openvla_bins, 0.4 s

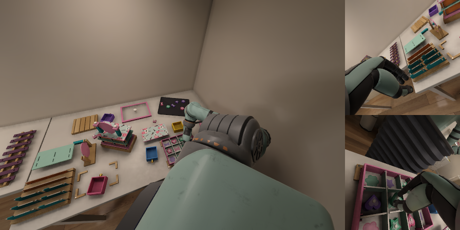R 75 163 660, -6 66 74, -33 69 -64, 4, tips 13 28 104, 13 51 105, 6 37 55. L -489 334 261, -6 66 75, 59 62 -51, 14, tips 13 -26 105, 17 -52 106, 3 -52 106. Base. Head -59 46. Camera 638, 5 -66 -75

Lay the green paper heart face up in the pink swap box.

128 133 133 128 128 128 0 128 128 128 128 128 128 127 128 129 128 128 128 128 128 128 45 128 128 128 128 128 128 128 128 128 128 128 128 128 128
